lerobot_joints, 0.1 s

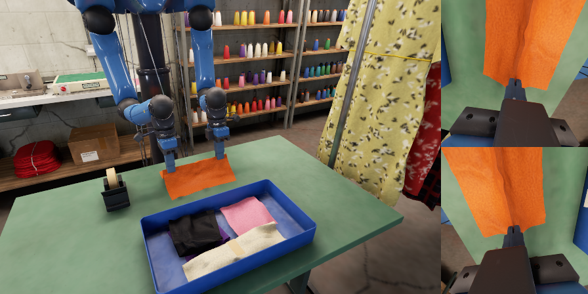R joints -15 19 95 -2 -108 -77, 551 -96 62, 12 0 -99, 99 2 12, 2. L joints -15 19 96 -2 -108 -74, 546 97 62, 12 0 -99, -99 -2 -12, 2. Torso joints 652. Base. Camera 1278 -229 548, -80 36 -49, 42 91 -1
{"right_j1.pos": -15.1, "right_j2.pos": 19.4, "right_j3.pos": 95.0, "right_j4.pos": -2.1, "right_j5.pos": -107.8, "right_j6.pos": -76.5, "right_grip.pos": 2, "left_j1.pos": -15.2, "left_j2.pos": 18.7, "left_j3.pos": 96.1, "left_j4.pos": -1.9, "left_j5.pos": -108.2, "left_j6.pos": -74.3, "left_grip.pos": 2, "t1.pos": 652.0, "forward.pos": 0.0, "left.pos": 0.0, "turn_left.pos": 0.0}

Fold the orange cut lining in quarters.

{"right_j1.pos": -15.4, "right_j2.pos": 19.0, "right_j3.pos": 99.0, "right_j4.pos": -2.8, "right_j5.pos": -108.5, "right_j6.pos": -76.7, "right_grip.pos": 3, "left_j1.pos": -15.5, "left_j2.pos": 18.5, "left_j3.pos": 99.8, "left_j4.pos": -2.8, "left_j5.pos": -108.8, "left_j6.pos": -74.7, "left_grip.pos": 3, "t1.pos": 652.0, "forward.pos": 0.2, "left.pos": -0.1, "turn_left.pos": 0.0}
